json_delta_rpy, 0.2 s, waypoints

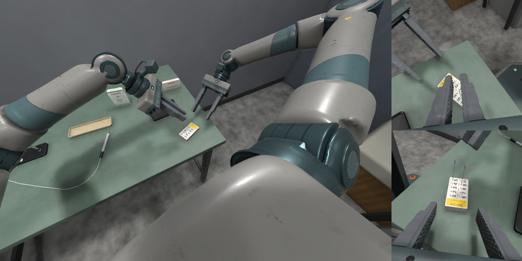R 422 -330 861, -16 76 -63, 98 20 0, 70. L 406 -221 936, -35 -53 -77, -84 55 1, 14. Camera 111 -49 1312, 45 -36 -82, -63 -78 0

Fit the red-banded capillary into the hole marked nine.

{"right": {"position": {"x": 3.8, "y": -20.3, "z": 23.9}, "rotation": {"roll": -0.3, "pitch": -0.2, "yaw": 0.8}}, "left": {"position": {"x": 0.2, "y": -0.4, "z": 13.9}, "rotation": {"roll": 0.3, "pitch": -0.4, "yaw": -0.1}}}
